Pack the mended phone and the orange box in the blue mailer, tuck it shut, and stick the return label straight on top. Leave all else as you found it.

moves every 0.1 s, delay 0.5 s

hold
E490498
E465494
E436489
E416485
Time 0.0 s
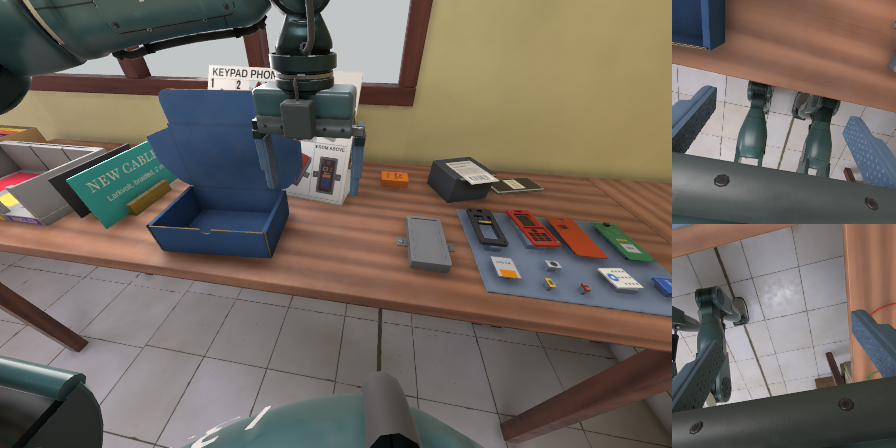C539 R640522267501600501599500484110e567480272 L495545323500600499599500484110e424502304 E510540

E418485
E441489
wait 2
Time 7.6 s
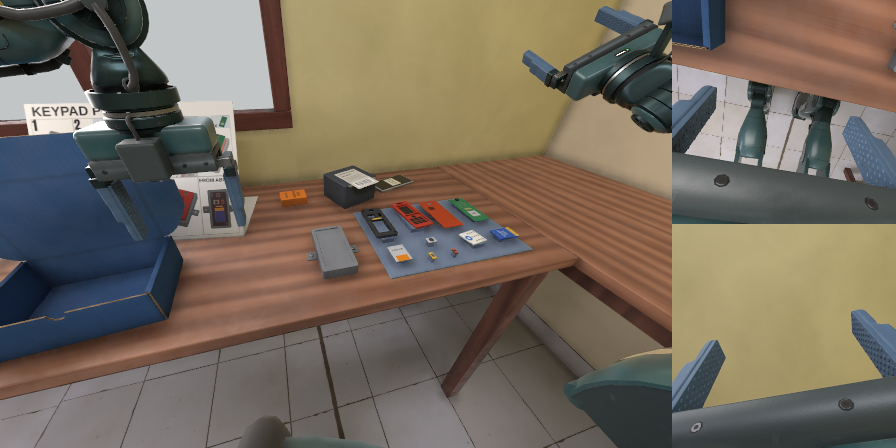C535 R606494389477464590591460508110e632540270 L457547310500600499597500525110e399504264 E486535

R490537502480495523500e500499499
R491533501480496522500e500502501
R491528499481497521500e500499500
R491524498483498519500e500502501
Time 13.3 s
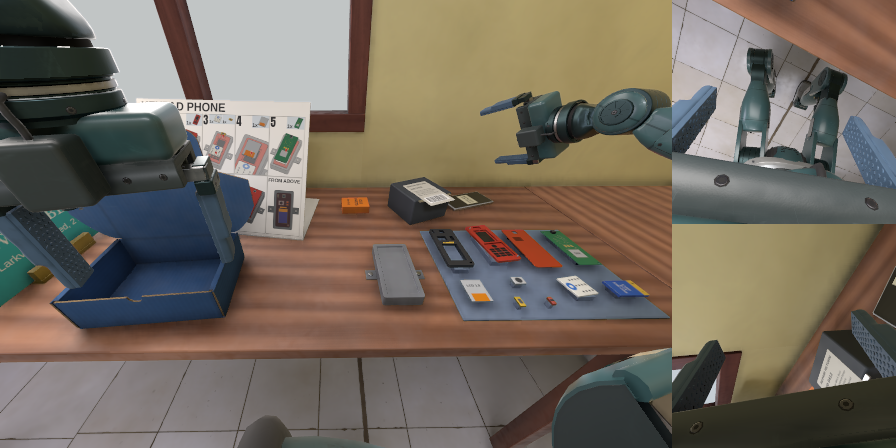C535 R593537391466539586549585481110e629534277 L463539286500600499597500526110e395498253 E486535

hold
hold
hold
R502502499499501500482 L500499502499498497500
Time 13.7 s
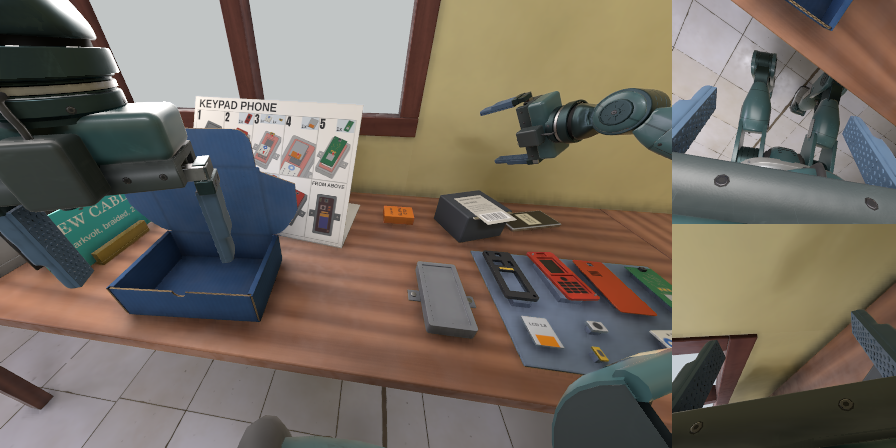C535 R593537391466539586549585481110e631534273 L463539286500600499597500526110e396498254 E486535

R505504498497502499500 L501497503499496493500
R507506498495503499500 L501495505498493488500
R509508497493504499500 L501493507498491485500
R510509497492504498500 L501493509497490484500
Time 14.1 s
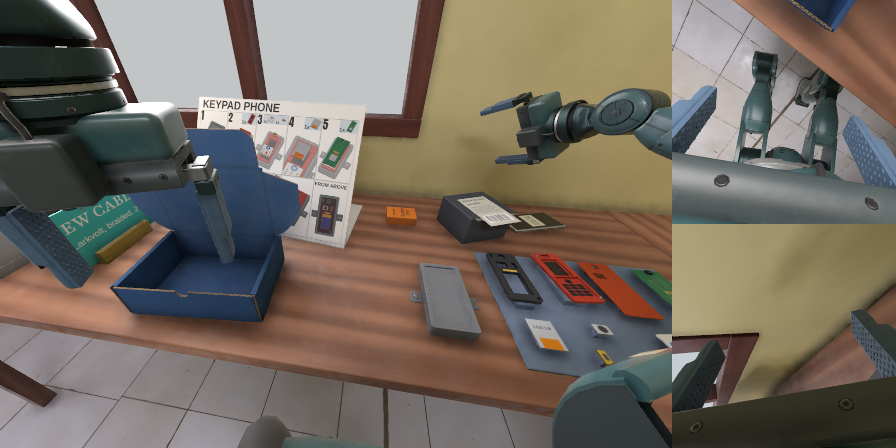C535 R593537391466539586549585481110e631534273 L463539286500600499597500526110e396498254 E486535

R511509497492505498500 L502493509497490484500
R511509496492505498500e499500504 L501492509497489484500
R511509496492505498500e499502503 L501492508498489483500
R511510496492505499500 L501492509498490483500
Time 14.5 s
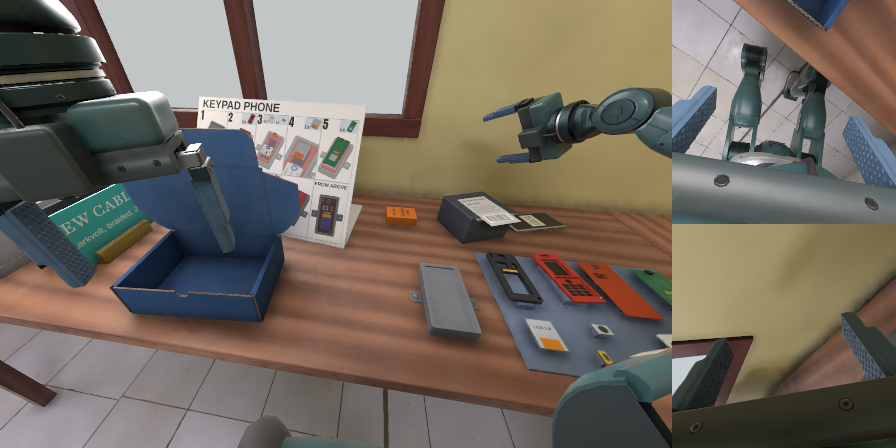C535 R595539390469544585549583475092e631534273 L463538287513599498594489533110e392502253 E486535

R510508496493504499500 L501491509497490484500e489512490
R510508496492504498500 L501491510497490484500e489511489
R510509496492505498500 L501491509498490484500
R510509497492505498500 L500491510497490483500
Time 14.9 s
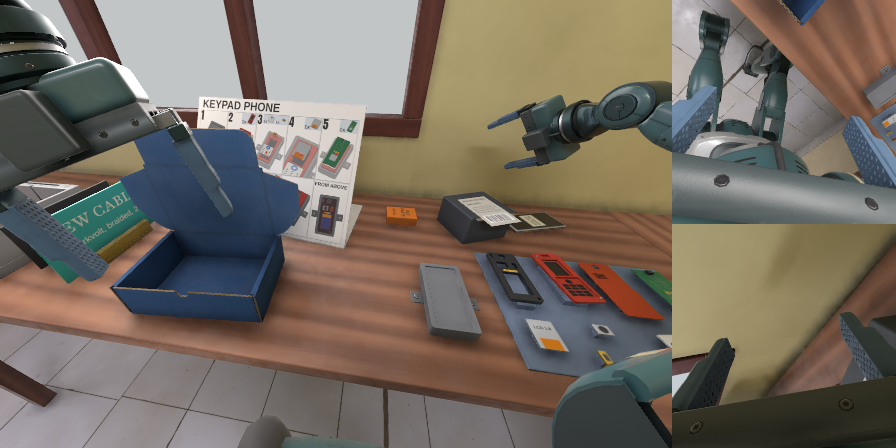C535 R600543389477555580549578461092e630533274 L464534291537593498582469548110e386508249 E486535

R510509497492505498500e498500504 L500491510497490483500
R510509496492505498500 L500491510497490484500
R510510496492505499500 L500490509498490484500
R510508497492504499500 L500490510498490483500
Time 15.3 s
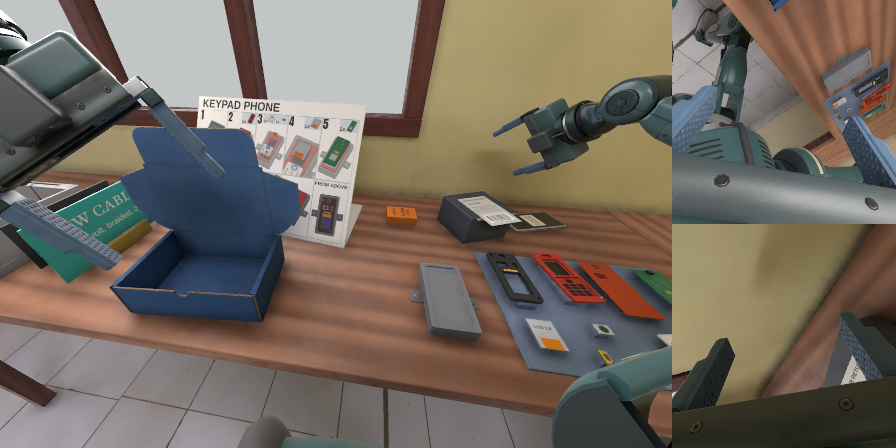C535 R604546387483564575548572450092e629532275 L465531295558581502564453561110e381513245 E486535

R510509497492505498500 L499490510497490483500
R510509496492505498500 L499490511497490484500
R510509496493505498500 L499490511498490484500
R509509496493504498500 L499490510498490484500
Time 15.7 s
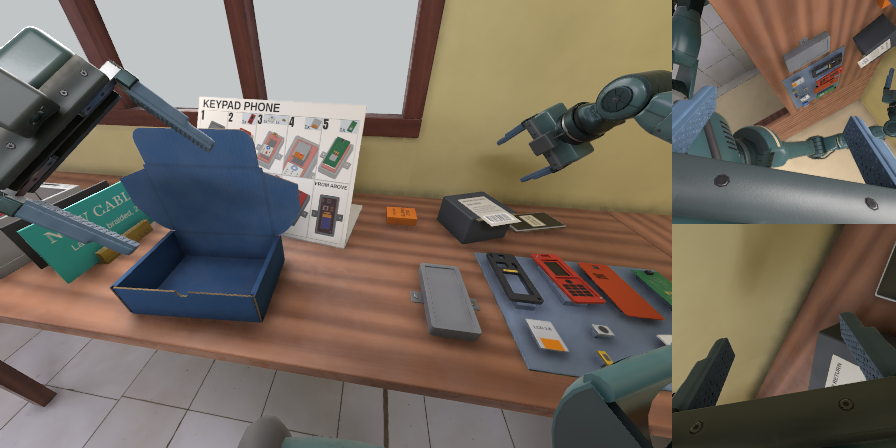C535 R608550386490573568546564438092e628531277 L465527299576565509541443571110e377519240 E486535

R510510496492505498500 L498490510497489483500
R509510497492505498500 L498490511497489483500e496508489
R509509497492505498500 L497490511497490484500e497507491
R509509496492504499500 L497489511498490484500e497507491
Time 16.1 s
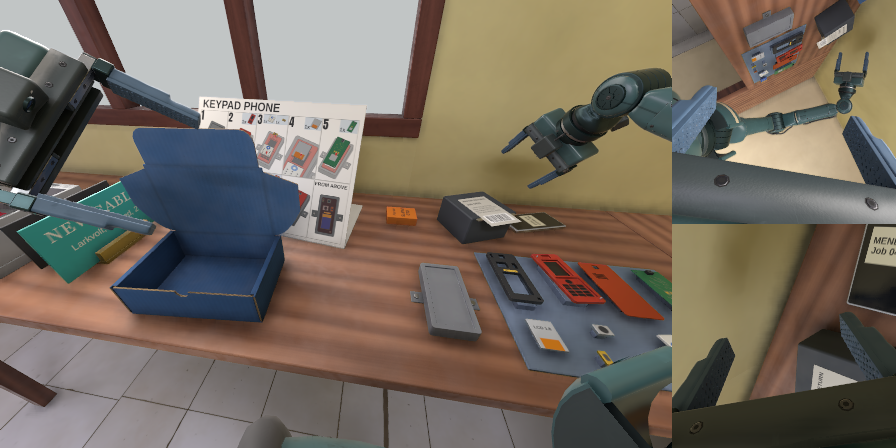C535 R613554384497580559542555428092e627529280 L464522304587545520514438577110e375525236 E486535

R509510496492504499500e495500509 L497489510498490483500
R509510497492505498500 L497490510497490483500
R508510497492505498500 L496490511497490484500
R507509497493505498500 L496490511498490484500
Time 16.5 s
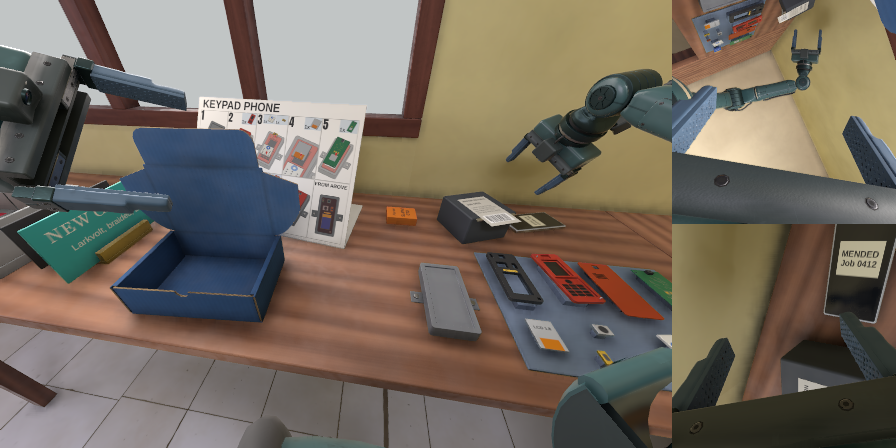C535 R617559383503587550539545419092e625527283 L463518309591524533486441580110e373529232 E486535

R508510496492505498500 L496490511498490484500
R508510497492505498500 L496491511497490484500
R507510497492504499500 L495491510497490483500
R507510497493504499500 L495491510497490483500
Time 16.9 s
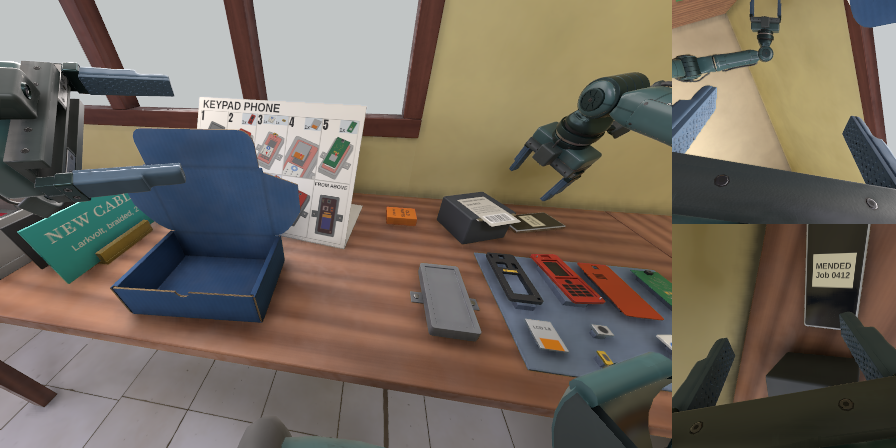C535 R621563381508592538534534412092e622526287 L462514313589503546461451578110e372533229 E486535

R506510497493505498500 L495491511498490484500
R506510498492505498500 L495490511498490484500
R506511497492505498500 L494491511497489483500
R505511497492504498500 L494491510497490483500
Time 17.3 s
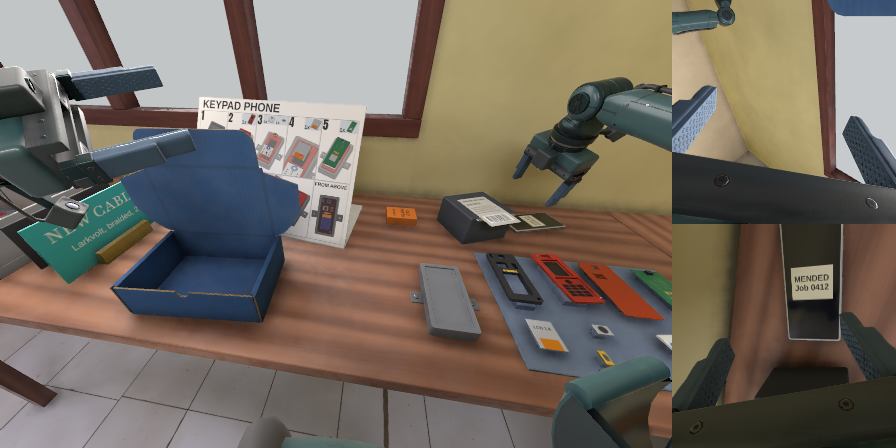C535 R624567380513596527528522407092e619525291 L460509318579485560439466572110e371537229 E486535

R504511497493504498500 L494491509498490484500
R502509499495504499500 L495493508498492487500
R501506499496503499500 L496495506499494491500
L498498502500497496500
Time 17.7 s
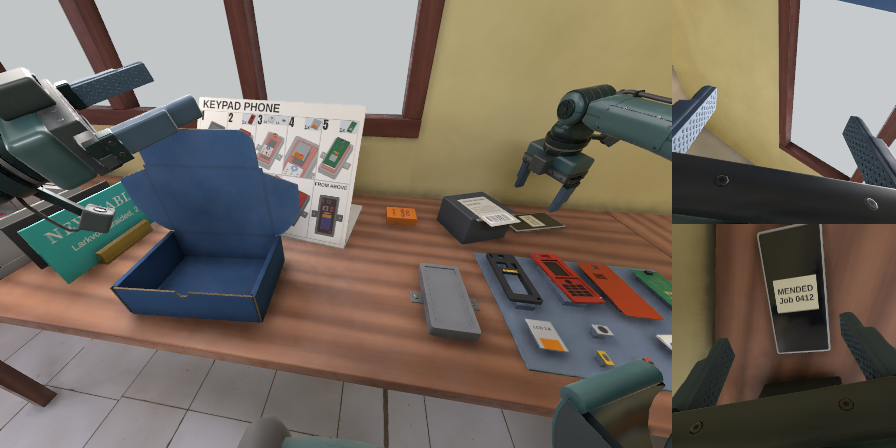C535 R626572379517598514522511403092e614525296 L458505323563470571423486562110e372544234 E486535

L499500501500499498500
hold
hold
R505508501500500500492
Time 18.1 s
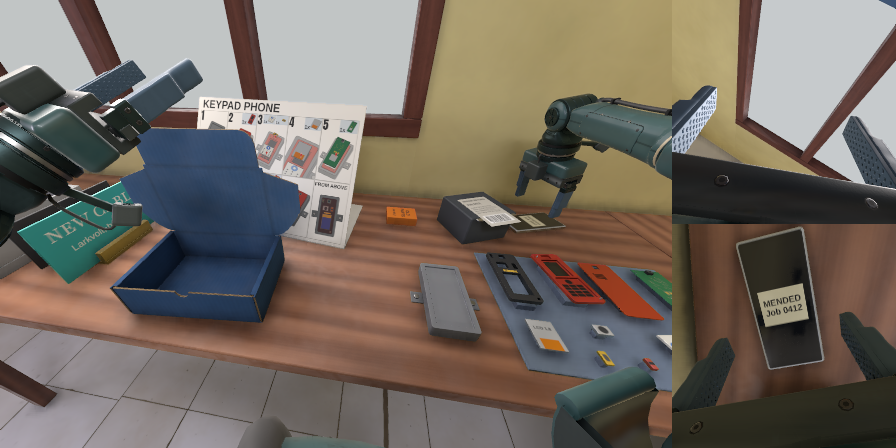C535 R628576378519598504516501401092e610525301 L455502326546461580414505551110e374548240 E486535

R509516502
R510524502 L501500500
R508526502
R505522501
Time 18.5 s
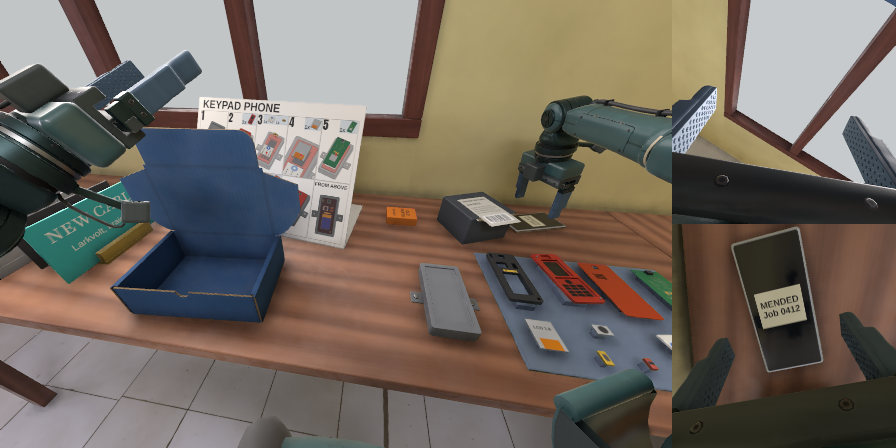C535 R628576378520598503515500401092e610526301 L455502327543459581414508550110e374549240 E486535

R502515501
R500509500
R500506500
R500503500
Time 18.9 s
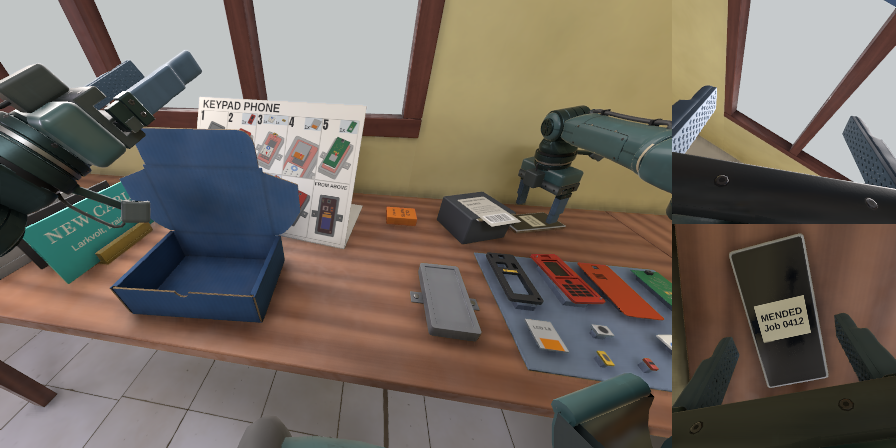C535 R631584379520598503515500401084e609530303 L455502327543459581414508550110e374548240 E486535

hold
hold
R500501500
R500500500500500500476
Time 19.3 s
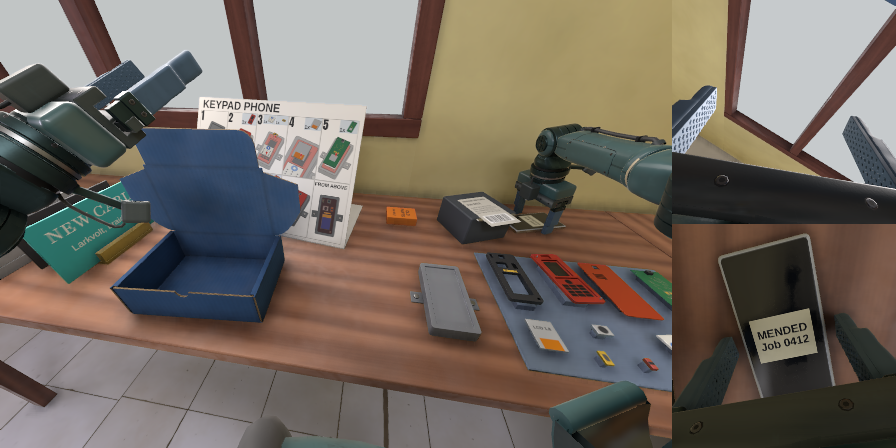C535 R632590379520598503515500401084e609532303 L455502327543459581414507550110e374548240 E486535

R500499500
hold
hold
R500500500
hold
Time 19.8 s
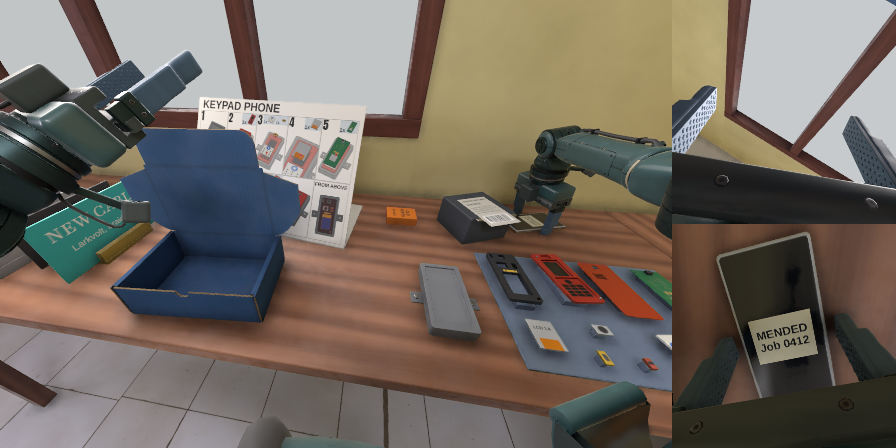C535 R632590379520598503515500401084e610532303 L455502327543459581414508550110e374549240 E486535

hold
hold
R500496500
R500490500
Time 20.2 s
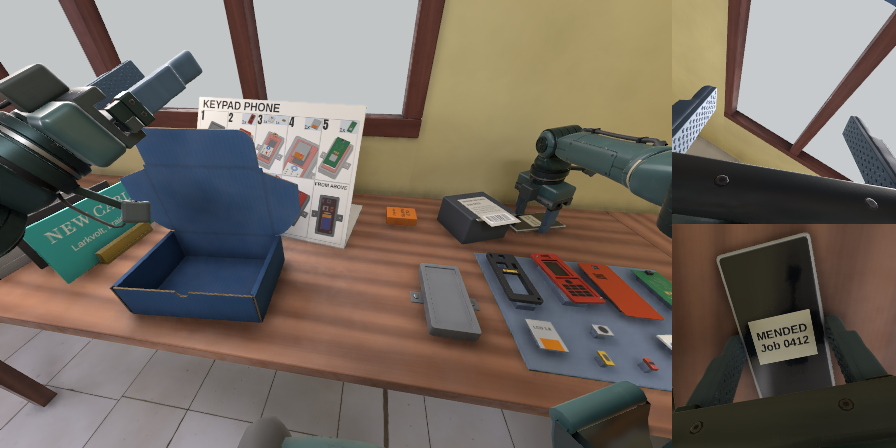C535 R632590379520598503515500401068e610532303 L455502327543459581414507550110e374548240 E486535

R500479500
R500471500
R500472500
R499478500
R499488500
R500495500
hold
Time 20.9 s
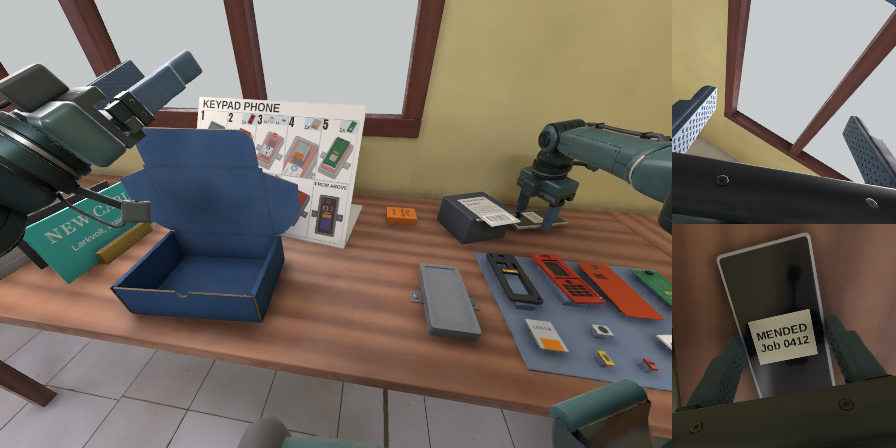C535 R632584379520598503515500401068e609529303 L455502327543459581414507550110e374548240 E486535

hold
R493494496500496500500 L490492497
R485486491499492500500 L479484494
R476476483500487500500 L468475490
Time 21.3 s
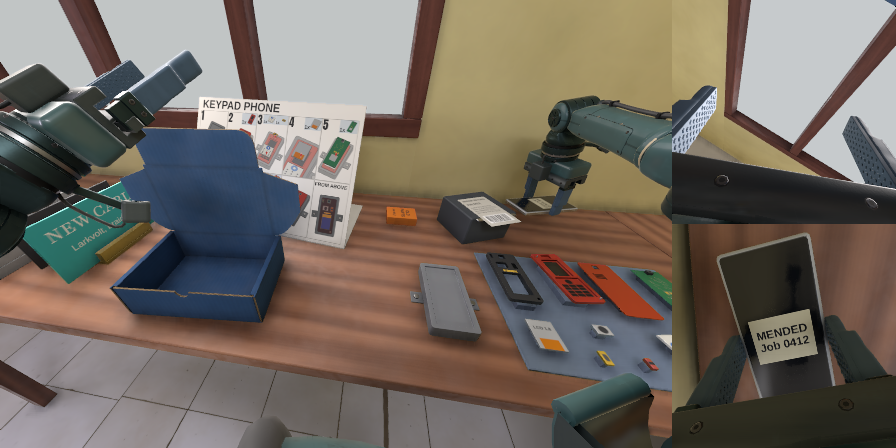C535 R632576379520598503515500401068e608527303 L455502327543459581414508550110e374548240 E486535

R468470479500483501500 L461470490
R465466477500481501500e517491477 L464472491
R465466477499481501500e512492480 L474480493
R465467477499481500500e509493485 L486490496
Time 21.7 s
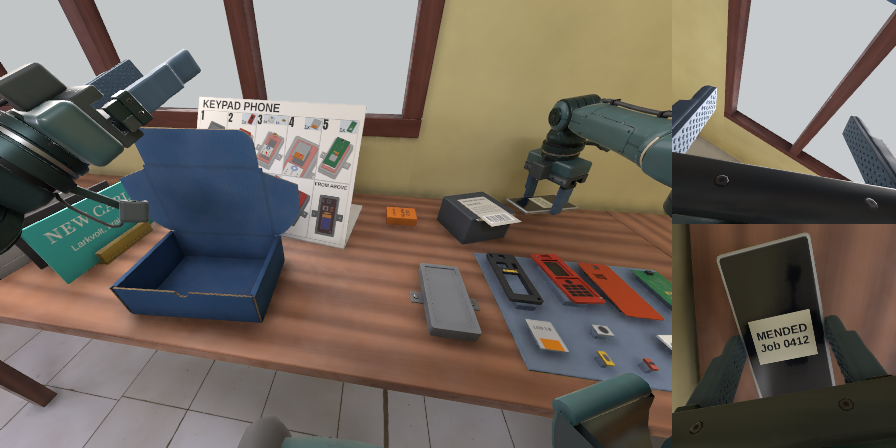C535 R630575378520598504520500402068e611526300 L452500326543459581414508550110e373546236 E486535

R464466477499480500500e506494488
R464466477499480501500e504494490 L500500500
R463467476499480501500e502493493
R463467476500480501500e500491495
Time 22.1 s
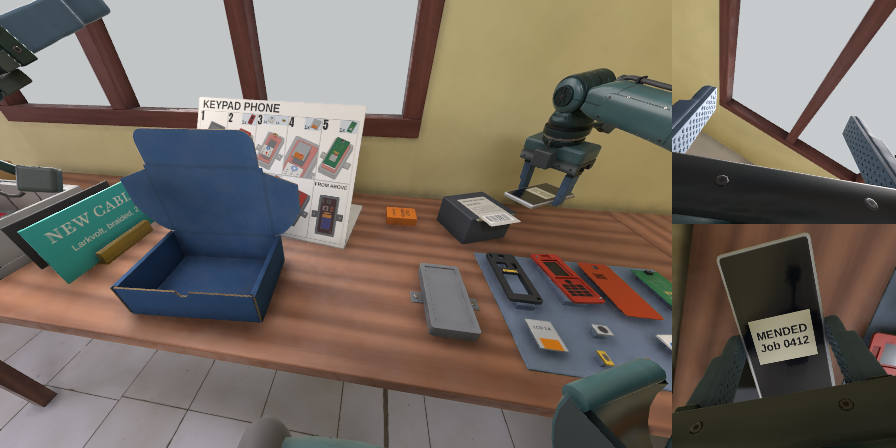C535 R617561369518598509543501410068e619522290 L438489322543459581414507550110e371539224 E486535

R462468477500480501500e498489497
R462469476499480501500
R461470475499480500500
R459473475499480500500
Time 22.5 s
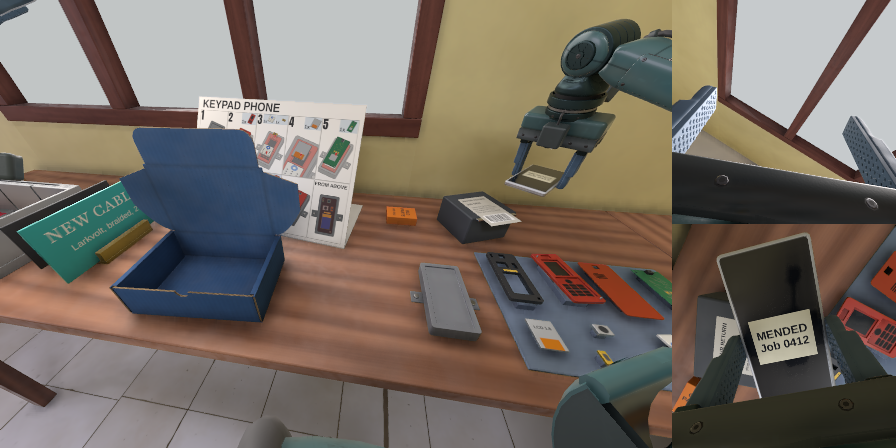C535 R602547358515598514567500426068e621519285 L436487322543459581414508550110e370539222 E486535

R458475475499481500500
R457479475500481501500e490483502
R454483474500480501500e490483501
R453489474500480501500e488484504
